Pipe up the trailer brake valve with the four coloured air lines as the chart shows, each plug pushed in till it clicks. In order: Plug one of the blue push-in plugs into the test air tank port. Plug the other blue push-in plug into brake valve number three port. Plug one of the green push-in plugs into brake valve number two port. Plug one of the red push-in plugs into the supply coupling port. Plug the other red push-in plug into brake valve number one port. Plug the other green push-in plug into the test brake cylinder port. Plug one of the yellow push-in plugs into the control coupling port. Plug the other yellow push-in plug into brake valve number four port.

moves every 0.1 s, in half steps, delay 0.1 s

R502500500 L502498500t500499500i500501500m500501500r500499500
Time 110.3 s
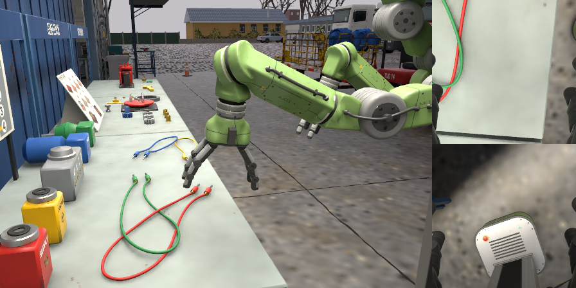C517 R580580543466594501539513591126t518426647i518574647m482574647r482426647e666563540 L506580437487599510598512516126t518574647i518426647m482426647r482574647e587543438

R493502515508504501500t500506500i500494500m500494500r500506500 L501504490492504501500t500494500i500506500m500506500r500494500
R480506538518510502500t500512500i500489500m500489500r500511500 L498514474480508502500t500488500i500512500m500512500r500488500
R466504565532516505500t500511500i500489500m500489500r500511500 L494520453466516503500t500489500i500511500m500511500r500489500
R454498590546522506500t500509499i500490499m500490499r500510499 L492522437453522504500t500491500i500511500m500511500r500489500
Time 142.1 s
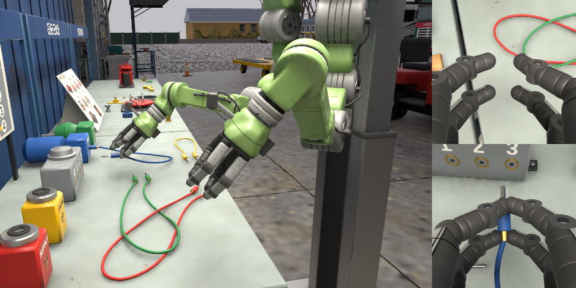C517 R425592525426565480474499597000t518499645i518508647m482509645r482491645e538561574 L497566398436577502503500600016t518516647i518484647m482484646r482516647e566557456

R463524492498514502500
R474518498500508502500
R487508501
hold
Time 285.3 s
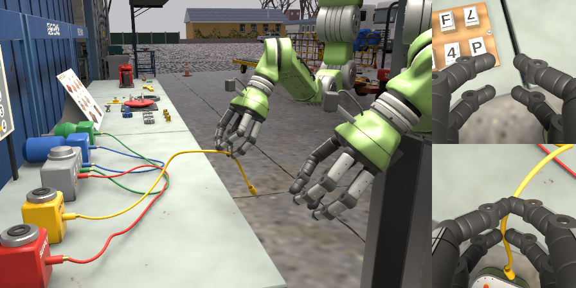C517 R510567454452582467443500582000t518501644i518509648m482507648r482491648e583545532 L537562372436577503504500600016t518516647i518484647m482484647r482516646e609542434

R473494513498476502500
R466494517498468502500
R464494517496466501500
R464496517496466501500
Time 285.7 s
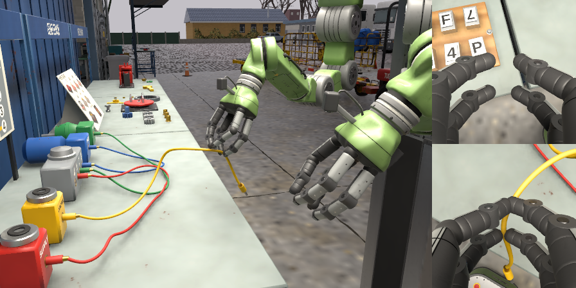C517 R504566456459580457428501570000t518501644i518509648m482507648r482491648e578546535 L537562372436577503504500600016t518516647i518484647m482484647r482516646e609542434

R462494517498466502500e462502504 Le498498498
R462494515498466502500
R467502513496466501500t500538465
R473510511495466503500
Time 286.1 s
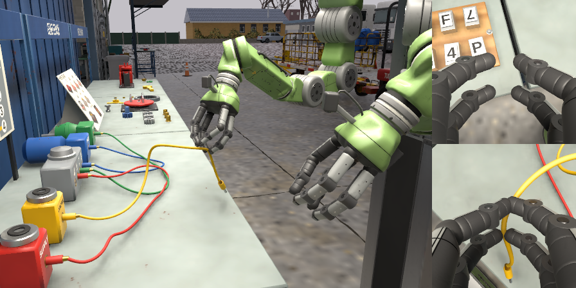C517 R496566458471579446413502549000t518501644i518509648m482507648r482491648e570545535 L537562372436577503504500600016t518516647i518484647m482484647r482516646e609542434

R480522508495466503500
R485534503498466502500
R492548498498466502500i500442436
R499558494496468501500
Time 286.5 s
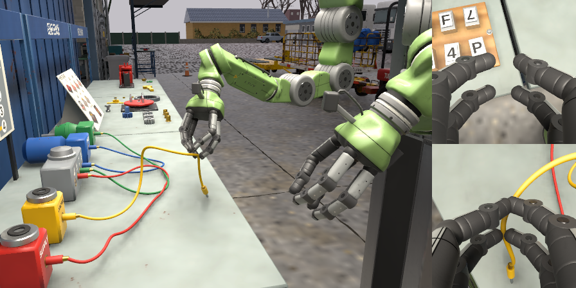C517 R491572459485577438403501524000t518501644i518509648m482507648r482491648e564545536 L537562372436577503504500600016t518516647i518484647m482484647r482516646e609542434

R502568488496470501500
R504572480497472504500
R504570470498478502500
R504568462498484502500
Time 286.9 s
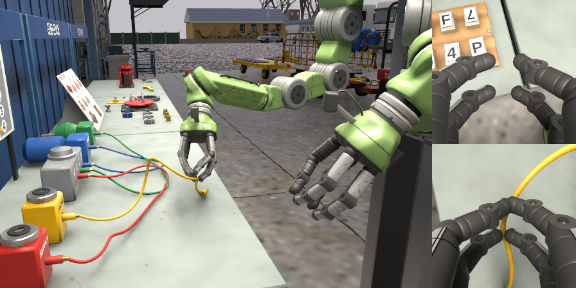C517 R492587455499576435400500502000t518501644i518509648m482507648r482491648e559548533 L537562372436577503504500600016t518516647i518484647m482484647r482516646e609542434

R505560458498490502500
R504552460
R505540466
R503528476
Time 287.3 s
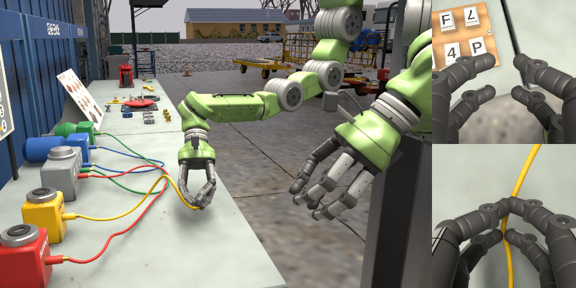C517 R493600445503575434400501495000t518501644i518509648m482507648r482491648e555548528 L537562372436577503504500600016t518516647i518484647m482484647r482516646e609542434

R502514488
hold
hold
R502498502500500500500
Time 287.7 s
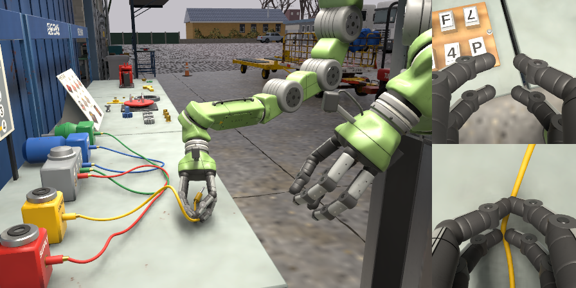C517 R493603443503575434400500496000t518501644i518509648m482507648r482491648e555548527 L537562372436577503504500600016t518516647i518484647m482484647r482516646e609542434

R502498502
hold
hold
hold
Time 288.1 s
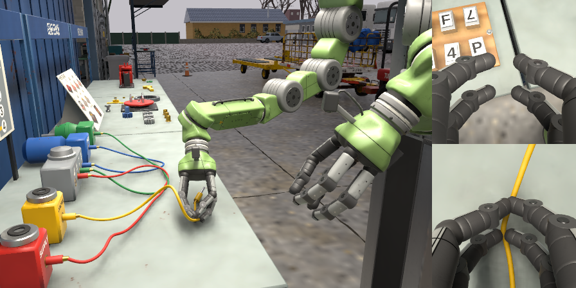C517 R493603443503575434400500496000t518501644i518509648m482507648r482491648e555548527 L537562372436577503504500600016t518516647i518484647m482484647r482516646e609542434

hold
Rt500535469i500444442m500445443r500556442
Rt500518486i500460470m500462471r500540470
Rt500492499i500493493m500495493r500507493
Rt500481502i500511498m500511498r500490498
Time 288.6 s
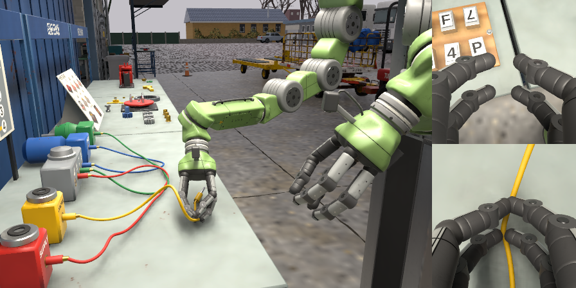C517 R493603443503575434400500496000t518498645i518507647m482508648r482491648e555548527 L537562372436577503504500600016t518516647i518484647m482484647r482516646e609542434

Ri500514500m500512499r500488499
Rm500513501r500488501
Ri500505501m500505501r500495501
Rr500500501
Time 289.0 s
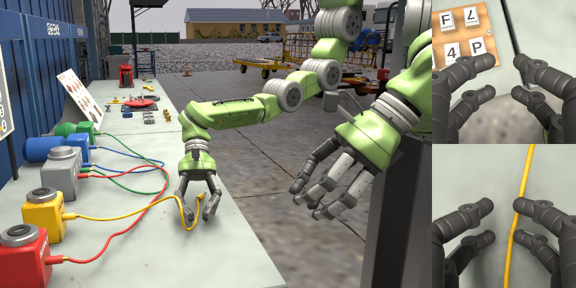C517 R493603443503575434400500496021t518482646i518519646m482520646r482480646e555548527 L537562372436577503504500600016t518516647i518484647m482484647r482516646e609542434

Rm500498500
Rr500501500
Rm500499500
hold
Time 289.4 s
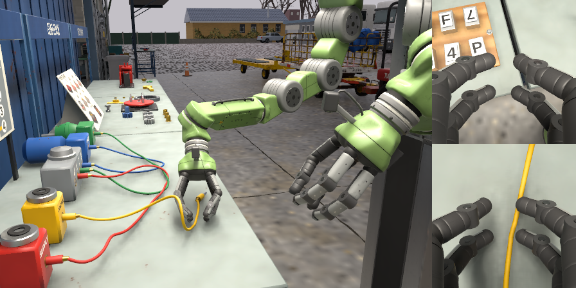C517 R493603443503575434400500496022t518481646i518519646m482519646r482481647e555548527 L537562372436577503504500600016t518516647i518484647m482484647r482516646e609542434

hold
hold
R502490502
R502474502
R502454502
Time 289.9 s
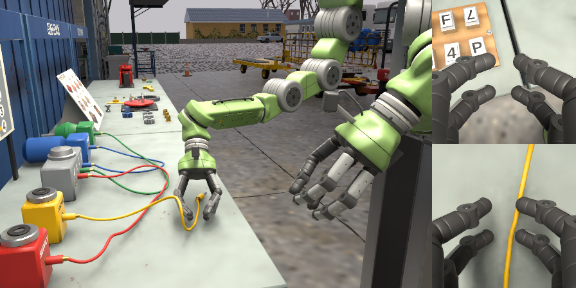C517 R493601443503575434400500496022t518481646i518519646m482519646r482481647e555547527 L537562372436577503504500600016t518516647i518484647m482484647r482516646e609542434

R502434502
R502422502
R502424502
R504436503
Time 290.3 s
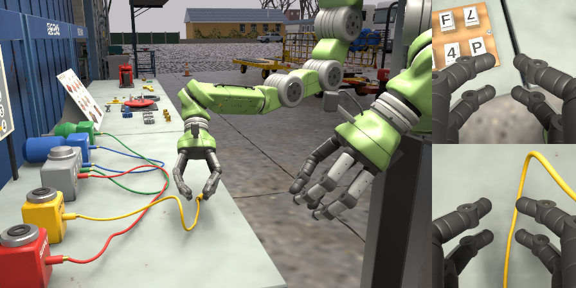C517 R493586443503575434400500496022t518481646i518519646m482519646r482481647e555543527 L537562372436577503504500600016t518516647i518484647m482484647r482516646e609542434

R502450502
R502468502
R502484502
hold
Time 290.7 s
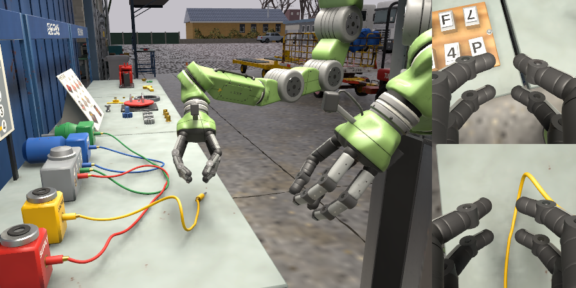C517 R493578443503575434400500496022t518481646i518519646m482519646r482481647e555540527 L537562372436577503504500600016t518516647i518484647m482484647r482516646e609542434

R502498502
hold
R501496515500502500500
R502494539500508500500
R501490572500514500500
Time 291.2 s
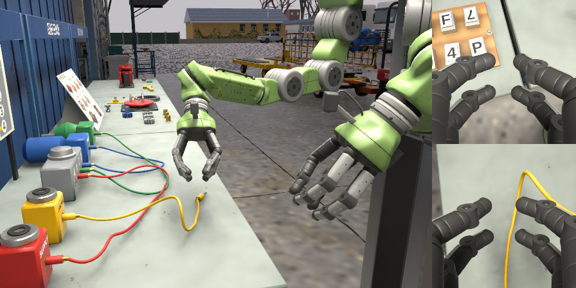C517 R492578446501575434400500499022t518481646i518519646m482519646r482481647e556541529 L537562372436577503504500600016t518516647i518484647m482484647r482516646e609542434

R501488604500520500500
R499486622500524500500e544534562 Le498498498
R500486629500524500500
R500488629500524498500
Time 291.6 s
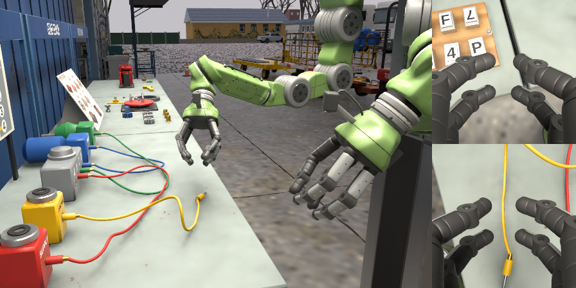C517 R492575471490575435401500516022t518481646i518519646m482519646r482481647e566548543 L537562372436577503504499600016t518516647i518484647m482484647r482516646e609542434

R498488626500526498500
R498488626502526498500
R498486626502524500500
R498486628502524500500
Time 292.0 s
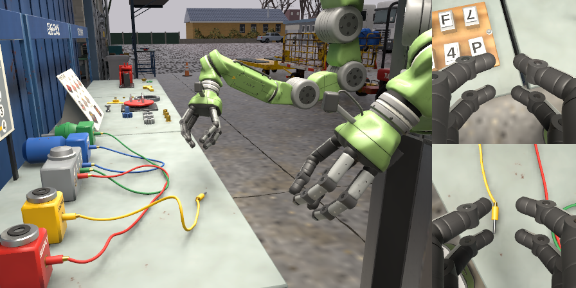C517 R491572498478575438406500534022t518481646i518519646m482519646r482481647e576550553 L537562372436577503504500600016t518516647i518484647m482484647r482516646e609542434

R500486629502526498500
R498488628500526498500
R493488629500526498500
R492488627502526500500
